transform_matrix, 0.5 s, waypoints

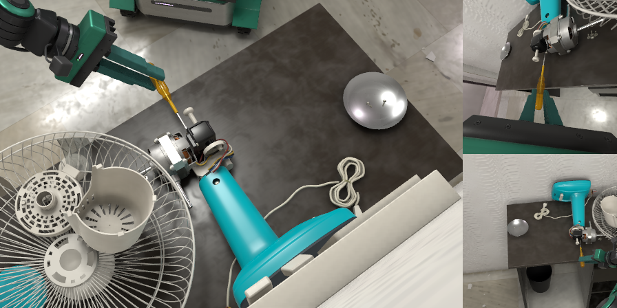R 967 143 39, -11 73 -68, 47 -56 -68, 17. Camera 1404 372 901, -34 -6 -94, -17 98 0
matrix: 0.874 0.473 -0.106 0.967 0.394 -0.565 0.725 0.143 0.283 -0.676 -0.680 0.039; gripper: 0.017

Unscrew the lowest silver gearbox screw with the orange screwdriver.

matrix: 0.946 0.181 -0.269 0.968 0.305 -0.217 0.927 0.140 0.109 -0.959 -0.260 0.033; gripper: 0.000
